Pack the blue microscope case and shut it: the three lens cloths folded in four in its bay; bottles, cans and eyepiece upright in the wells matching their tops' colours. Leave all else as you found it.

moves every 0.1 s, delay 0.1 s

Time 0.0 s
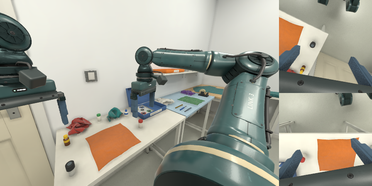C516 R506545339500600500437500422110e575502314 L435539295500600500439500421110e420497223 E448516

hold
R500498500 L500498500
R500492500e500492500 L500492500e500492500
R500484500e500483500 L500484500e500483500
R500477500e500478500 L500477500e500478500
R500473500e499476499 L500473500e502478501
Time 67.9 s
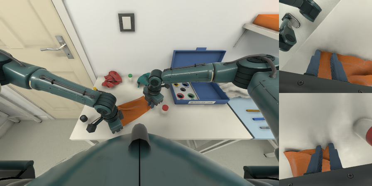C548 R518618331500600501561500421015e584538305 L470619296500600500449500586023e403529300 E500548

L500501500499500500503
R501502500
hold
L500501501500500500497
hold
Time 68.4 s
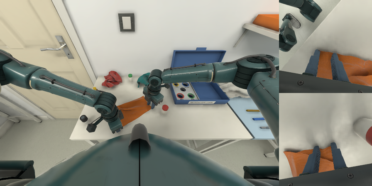C548 R518618331500600500561500421025e584538305 L470619296500600500449500586025e403529300 E500548

L500501500
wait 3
L500501500500500500503
hold
hold
L500501500500500500497
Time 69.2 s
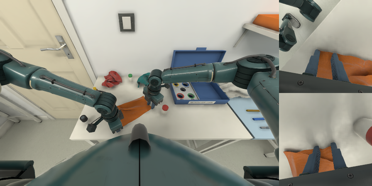C548 R518618331500600500561500421025e584538305 L470619296500600500449500586026e403529300 E500548

hold
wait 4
L500501500500500500503
hold
hold
L500501500499500500497
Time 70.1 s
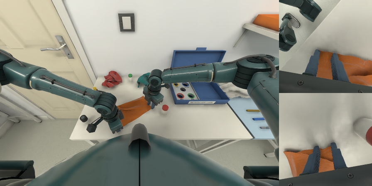C548 R518618331500600500561500421025e584538305 L470619296500600500449500586026e403529300 E500548

hold
hold
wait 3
L500501500500500500503
hold
hold
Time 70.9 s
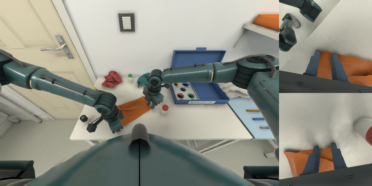C548 R518618331500600500561500421025e584538305 L470619296500600500449500586026e404529300 E500548

L499501500500501500497
hold
hold
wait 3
L500501500500499500503
hold
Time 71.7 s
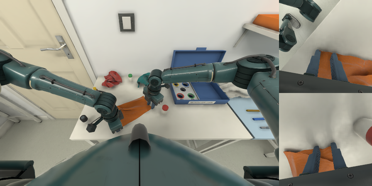C548 R518618331500600500561500421025e584538305 L470619296500600500449500586026e403529300 E500548

L500501500500500500497
hold
hold
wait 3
R501502500500500500492 L500501500500500500496
hold
